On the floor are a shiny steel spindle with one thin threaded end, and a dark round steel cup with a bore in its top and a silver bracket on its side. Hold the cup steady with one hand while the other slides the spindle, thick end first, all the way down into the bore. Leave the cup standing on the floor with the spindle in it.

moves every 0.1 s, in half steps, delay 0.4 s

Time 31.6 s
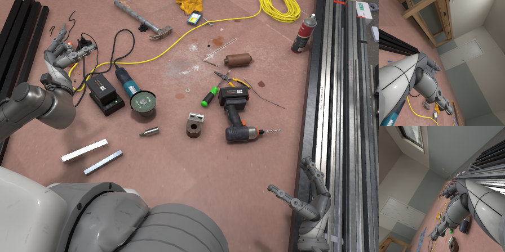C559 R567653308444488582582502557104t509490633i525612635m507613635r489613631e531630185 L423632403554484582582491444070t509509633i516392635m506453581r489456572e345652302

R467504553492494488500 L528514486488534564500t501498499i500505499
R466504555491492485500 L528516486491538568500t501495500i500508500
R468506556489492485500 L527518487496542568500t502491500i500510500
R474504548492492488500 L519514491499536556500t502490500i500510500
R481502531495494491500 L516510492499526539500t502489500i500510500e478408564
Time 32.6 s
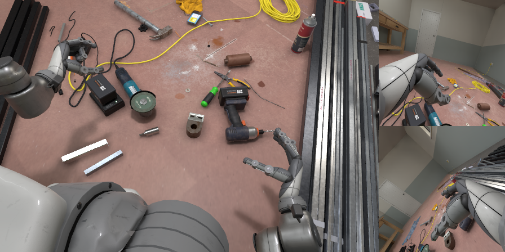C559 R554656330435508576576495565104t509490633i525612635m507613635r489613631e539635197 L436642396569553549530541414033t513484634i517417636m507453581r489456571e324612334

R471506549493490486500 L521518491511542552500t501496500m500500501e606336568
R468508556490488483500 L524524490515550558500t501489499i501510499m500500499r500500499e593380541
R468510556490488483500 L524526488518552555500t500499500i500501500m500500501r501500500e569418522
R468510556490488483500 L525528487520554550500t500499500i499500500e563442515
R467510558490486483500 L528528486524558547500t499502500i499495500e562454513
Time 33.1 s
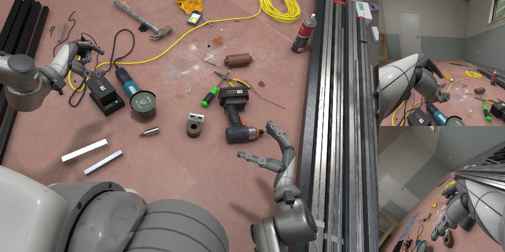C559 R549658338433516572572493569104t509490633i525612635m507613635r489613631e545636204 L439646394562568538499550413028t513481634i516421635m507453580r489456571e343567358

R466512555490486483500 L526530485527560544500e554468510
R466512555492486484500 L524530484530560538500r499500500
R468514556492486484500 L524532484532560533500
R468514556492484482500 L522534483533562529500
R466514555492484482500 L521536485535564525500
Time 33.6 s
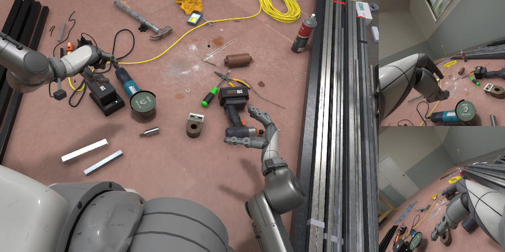C559 R540662353428533561562490578104t509490633i525612635m507613635r489613631e558635219 L445655390541587528435549442023t514477634i516422635m507453581r490456571e360552362

R466518555491484481500 L520538484535564519500
R467520553492482482500 L520540484536566513500e473564502
R470522552492482484500 L518540488537566509500e453582498
R470524550494484484500e521480554 L514540493537562505500e471578497
R473524545494484484500e516476582 L513540490535558499500e514554502
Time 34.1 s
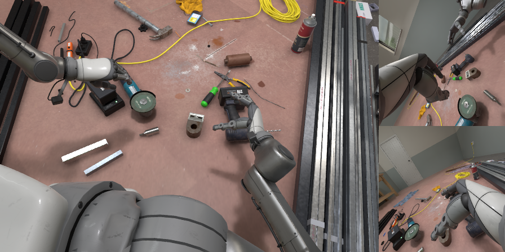C559 R531668368427548548548487587104t509490633i525612635m507613635r489613631e569631240 L452665386534587535406534506023t514477634i516421635m507453581r489456571e368554364

R466532540493482486500e514474590 L514544486535560495500e540546504
R472536542495482485500 L515550489536564491500e540562502
R475540535496486488500 L515556491533562488500e535576495
R478540526497490492500 L514556493528554486500e532582490
R485534515 L513550495519536491500e522578488
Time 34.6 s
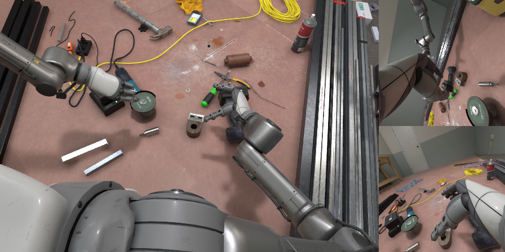C559 R523676381428562533532487594104t509490633i525612635m507613635r489613631e575625263 L457676384551576539426515566023t514477634i516421635m507453581r489456571e367570364

R488526508 L510544498509516495500e510568487
R495514502 L507528499e505546489
Le502522494
R498498499
L500498500
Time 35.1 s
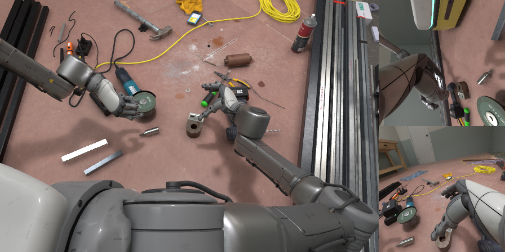C559 R517687389430567524521488597104t509490633i525612635m507613635r489613631e571627275 L462690382573562528465500593023t514477634i516421635m507453581r489456571e374590362

R500498500
L500498500
R500496500
R500494500 L498496499
hold
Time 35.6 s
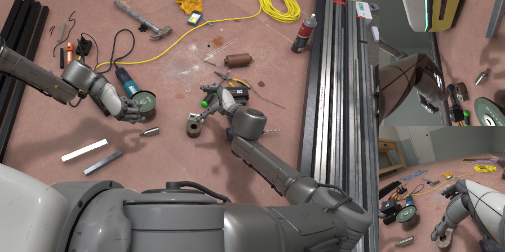C559 R517688389430567524522488597104t509490633i525612635m507613635r489613631e571628275 L462693382574562528465500594023t514477634i516421635m507453581r489456571e374592361

hold
L500498500
hold
R500498500 L500500500
R500506500e501508503 L500508500e503512499
R500520500e501522503 L500520500e502526501
R499536497e501536503 L500536500e502540501
R500546500e497546503 L500546500e503550499
R500552500e492552503 L499552497e503554497
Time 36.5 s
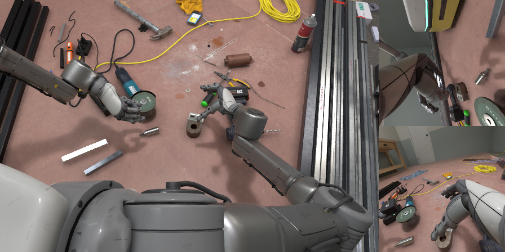C559 R517688389430567524522488597104t509490633i525612635m507613635r489613631e571628275 L462693382574562528465500594023t514477634i516421635m507453581r489456571e374593361

R500544500e495546502 L498544499e503548499
R501538498e499540502 L500538500e500542500
R500536500e499540502 L500538500e500542500
R498540499e498542504 L500540500e503544499
R500538500e498542504 L500538500e503542499
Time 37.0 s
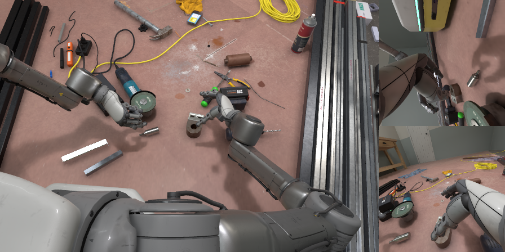C559 R517700389430567524522488597104t509490633i525612635m507613635r489613631e570640275 L462705382574562528465500594023t514477634i516421635m507453581r489456571e374605361

R500536500e499540502 L500536500e500540500
R500536500e501538503 L500536500e500540500
R500528500e506534502 L500528500e497534501
R500514500e506522502 L498514499e497520503
Re503508503
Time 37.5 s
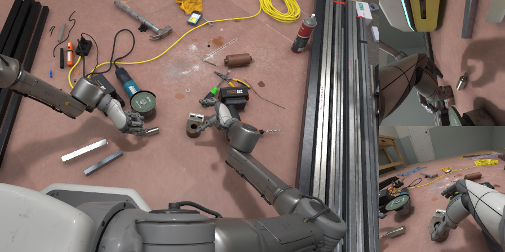C559 R517711389430567524522488597104t509490633i525612635m507613635r489613631e570651275 L462716382574562528465500594023t514477634i516421635m507453581r489456571e374616361

R498496499 L500498500
hold
hold
R500500500 L500502500
R491512501 L503510499e502520494
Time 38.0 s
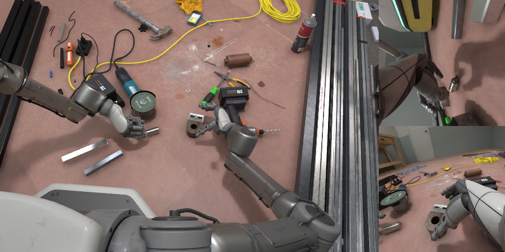C559 R517716389430567524522488597104t509490633i525612635m507613635r489613631e571656275 L462721382574562528465500594023t514477634i516421635m507453581r489456571e373620361

R484526502 L507522499e501536487
R482538501 L507532499e502548484
R484542502499500497500 L504536500e505550483
R490536502 L503528499e506538485
R496522500 L501516498
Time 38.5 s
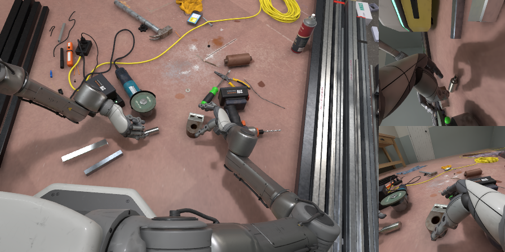C559 R516718389430567524522488597104t509490633i525612635m507613635r489613631e569658275 L463723382574562528465500594023t514477634i516421635m507453581r489456571e374624360

L500506500
R500502500
hold
R500498500
Rt500501500m500498500r500498500 Lt500499500
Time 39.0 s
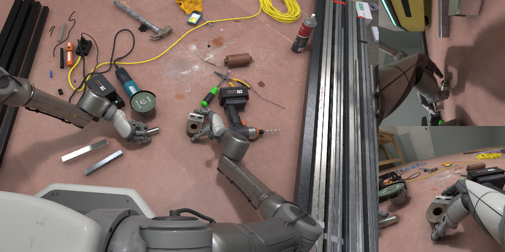C559 R513727389431568524521488597104t509490633i525612635m507613635r489613631e564664276 L464730382574562528465500594023t514477634i516421635m507453581r489456571e375632357

Rt501505501m500495500r500495500 Lt501496500i500504500
Rt501508501m500492500r500492500
Rt502510500m500490500r500490500 Li500504500
Rt500503500i500499500m500501500r500497500 Lt500497500i500504500
Rt499506501i500494501m500500501 Li500504500
Rt499507502i500494502m500499500 Li500504500
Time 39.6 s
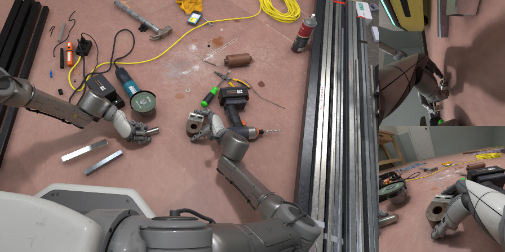C559 R513727389431568524522488597099t510495634i525613635m506608635r489608631e564664276 L464730382574562528465500594019t515474634i516424635m507453581r489456571e375632357

Rt500511501i500492502m500494500r500498500 Lt501497500i500504500
Rt500512501i499492502 Li500504500
Rt500513501i499491502r500497500 Li500504500
Rt500514501m500495500r500497500 Lt500497500i500504500
Rt500516501i499491502r500496501 Li499500500
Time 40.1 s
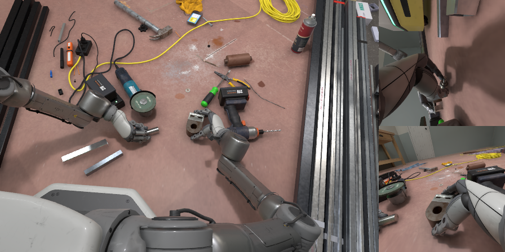C559 R513727389431568524522488597093t510498634i525610636m506606635r489605631e564663276 L464730382574562528465500594013t515471634i517429635m507453581r489456571e375632357

Rt500517501m500494500 Lt500491498i501509497m500500498r500500499
Rt500518501i499490502 Lt501481494i503520493m500500496r500500497
Rt500519501i499489502m500493500r500497500 L500496500t502473490i505529488
Rt500520501 L500488500t502473490i505527489m500500497r500500497
Rt500522501i499489502 L502476501t503472489i504528488m500500497r500500497
Rt500523500i499488502m500493500r500496500 L506458500499498502500t503473489m500500497r500500497
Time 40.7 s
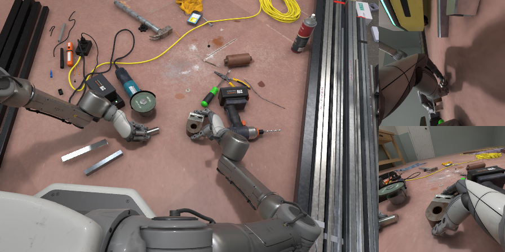C559 R513727389431568524522488597092t510499634i525609636m506605635r489604632e564663276 L464730382574562528465500594009t516468634i516432635m507453579r489456571e375632357

Rt500524500m500492500 L515442500494494504500t503473489i504527488m500500497r500499497
Rt500525500i499487502r500495501 L525436502481480509500t503473490m500500497r500499497
Rt500526500i499486502m500491500 L535434504469468517500t503473490m500500497r500499497
Rt500528500 L542440502461460521500t503473490i502528488m500500497r500499497
Rt500529500i499485503m500490500 L546450504459454520500t503473490m500500497
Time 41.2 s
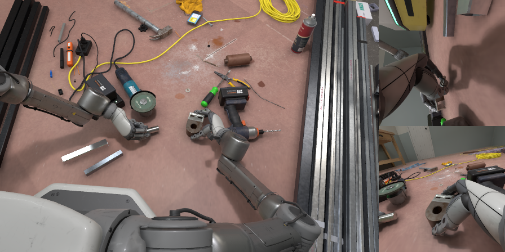C559 R513727389431568524522488597091t510499634i525608636m506605635r488604631e564663276 L465724382573563528463500593007t516467633i518433635m507453574r489456566e372625360

Rt500530500 L547458502458452517500t503473490m500499498r500499498e533460509
Rt500531499i499484503 L548462505456450516500t503473490m500499498r500499499
Rt500532499 L548468505457450515500t503473489i505527488m500499499
Rt500531499 L545474506458450513500t503473489m500499499
Rt500531499m500489500 L545478506459448511500t503473489
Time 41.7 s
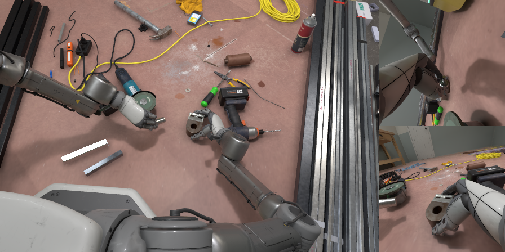C559 R513727390431568524522488597091t510499634i525608636m506605635r488604631e564663276 L474710383550582526432519571007t516467633i517434635m507453569r489454561e378610364

Rt500531499 L544480508459448509500t503473490
Rt499531499 L544484508461448505500t503473490
Rt499531499 L544486510460446503500t503473490
Rt499531499 L542490509460446503500t503473490
Rt499531499r501495500 L542492509461446501500t504473490
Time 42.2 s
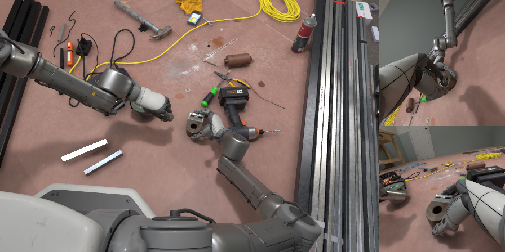C559 R513727389431568524522488597091t510500634i525608636m506605635r488604632e564663276 L486704384529595507406527521008t516467633i519433635m507451568r489454560e386607364

Rt499531499 L539496510462444497500t504473490
Rt499531499 L536500513463444495500t504473490
Rt499531499r500494501 L534504512464444494500t504473490
Rt499531499 L534508508464444492500t504473490
Rt499531499 L527514507467448491500
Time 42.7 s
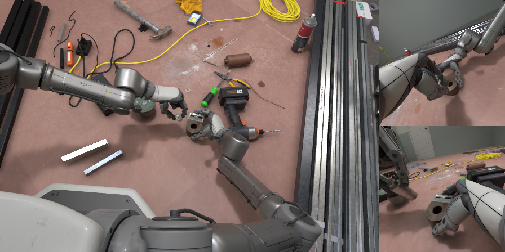C559 R513727389431568524522488597091t510500634i525608636m506605635r489604631e564663276 L498701384528595483409520464008t516467633i519434635m507451567r489454560e384629359

Rt499531499r500495500 L522516505473456491500
Rt499531499 L516520502483470493500
Rt499531499 L512524503493482497500e522530474
Rt498531499r501494501 L506516502498492499500e514514486
Rt498531499 L503502499501498498500e505504493
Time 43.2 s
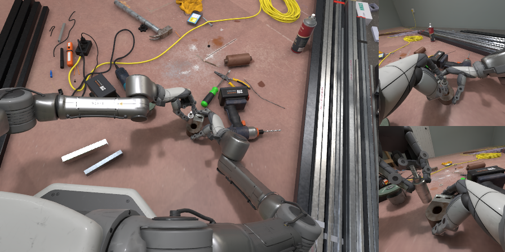C559 R513727389431568524522488597091t510500634i525608636m506605635r489604632e564663276 L508703386545584469439504421008t516467633i519433635m507451567r489454560e389651346

Rt498531499 Le501502498
Rt498531499r500495500
Rt498531499i499484502 L497498501
Rt498531499 L497500503
Rt498531499r500494501 L497502503
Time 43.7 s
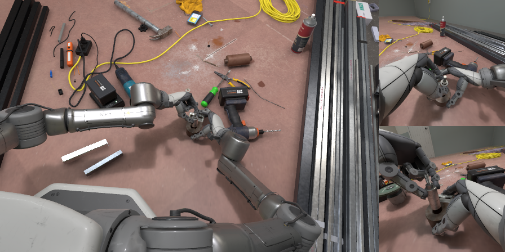C559 R513727389431568524522488597091t510500634i525608636m506605635r489604632e564663276 L511707386551581470449500414008t516467633i519433635m507451567r489454560e392655343

Rt498531499 L499504502
Rt498531499 L499504502498500499500
Rt498531499i500485503 L499504502
Rt498531499 L497504501
Rt498531499r500495500 L498506499
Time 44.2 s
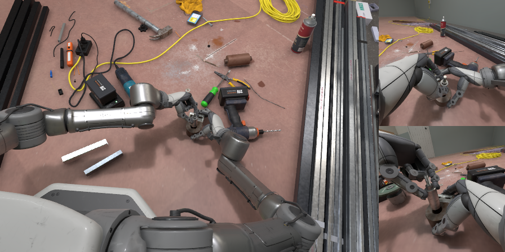C559 R513727390431568523522489597090t510500634i525608635m506605635r489604631e564663276 L510708387551581470449500414008t516467633i519433635m507451567r489454560e392655343

Rt498531499 L500508500
Rt497531499 L500508500
Rt497531499r501494501 L500508500
Rt497531499 L500508500
Rt497531499 L498508499
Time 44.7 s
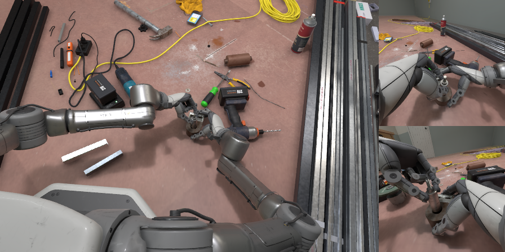C559 R513727390431568524522488597091t510500634i525608636m506605635r489604631e564663276 L510710387551580469449499414008t516467633i519433635m507451567r489454560e393656342

Rt497531499 L498508499t506473490
Rt497531499r500495500 L500508500
Rt497531499 L500508500
Rt497531499 L500508500t507473490
Rt497531499r500494501 L500508500t507473489
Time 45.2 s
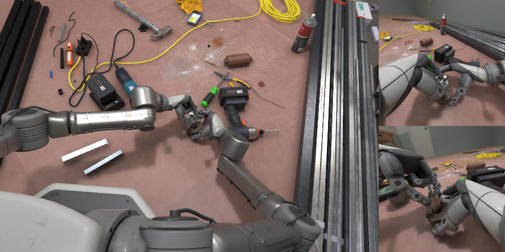C559 R513727390431568524522489597091t510500634i526608636m507605635r489604631e564663276 L510713387551580469449499414008t516467633i519433635m507451567r489454560e394657341

Rt497530499 L498508499t507473489
Rt497530499 L498508499t507473490
Rt497531499 L500508500t507473490
Rt497531499 L500508500t507473490
Rt497531499 L500506500t507473490
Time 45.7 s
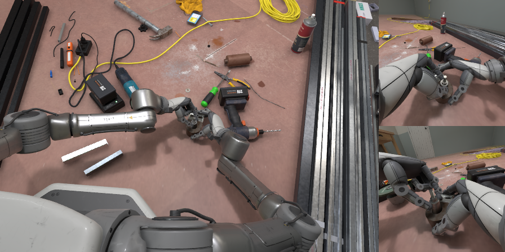C559 R513727390431568523522489597091t510500634i526608636m507605635r489604631e564663276 L510717387551580469449499414008t516467633i519433635m507451567r489454560e395658340

Rt497531499 L500508500t507473490
Rt497530499 L500508500t507473490
Rt497530499r500495500 L498510499t508472489
Rt497530499 L498514499t508472490
R500498500500500500500t497530499 L498496499t508473490
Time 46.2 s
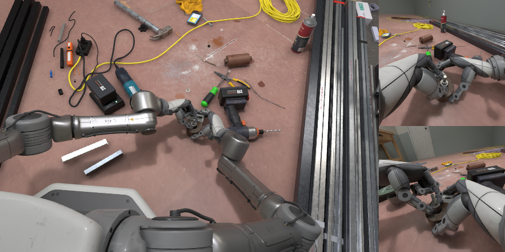C559 R513727390431568524522488597091t510500634i526608636m507605635r489604631e564663276 L510720387551580469449499414008t516467633i519433635m507451567r489454560e396658339

Rt497530499r501494501 Lt508473490
Rt497530499 Lt508473490
Rt497530499 Lt508473490
Rt497530499 Lt508473489
Rt497530499m500489501 Lt508473489
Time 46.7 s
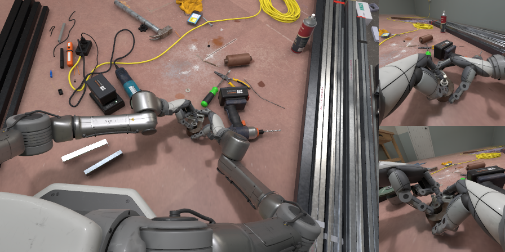C559 R513727390431568523522489597091t510500634i526608636m507605635r489604631e564663277 L510720387551580469449499414008t516467633i519433635m507451567r489454560e396658339

Rt498515501i499492502m500494501r500497500 L499500497t504486496i501514495
Rt500500501i500499500m500500499r500499500 Lt500500501i500501500
Rt500499500i500501500m500501500r500501500 Lt500501500i500499500
Rm500501500 Lt500501500
Rt500500499m500501500r500501500
Rt500499500i500499500m500501500r500501500 L500498500t500501500i500500499
